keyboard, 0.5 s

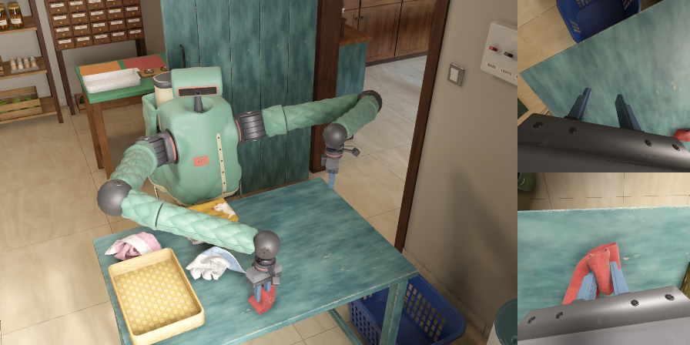R 0 1243 1204, -8 100 -5, -81 -9 -58, 24. L 277 1121 1689, 0 100 0, -20 0 -98, 44. Base. Camera 1282, 0 54 84, 100 1 0

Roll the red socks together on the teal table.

R> a15 f3 s11 k9 j13 x2
